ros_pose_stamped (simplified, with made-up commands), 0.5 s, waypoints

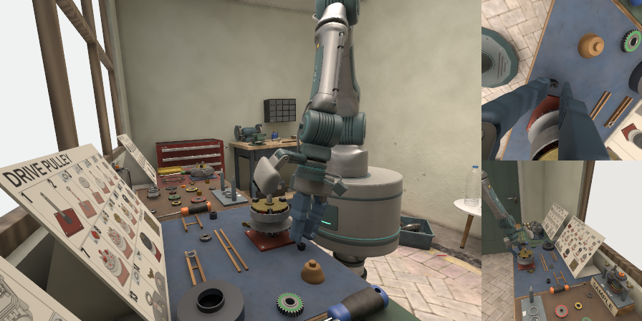R 458 216 38, 27 -1 -96, 96 2 27, 21. Base. Camera 789 606 300, -44 -88 -16, -89 46 -5
pose: {position: {x: 0.4581, y: 0.2164, z: 0.0376}, orientation: {x: 0.693, y: 0.708, z: 0.092, w: 0.099}}
gripper: {position: 0.0214}
base: {forward: 0.0000, left: 0.0000, turn_left: 0.000}

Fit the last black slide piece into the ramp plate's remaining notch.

pose: {position: {x: 0.4556, y: 0.2173, z: 0.0176}, orientation: {x: 0.693, y: 0.708, z: 0.094, w: 0.099}}
base: {forward: 0.0002, left: -0.0004, turn_left: 0.000}
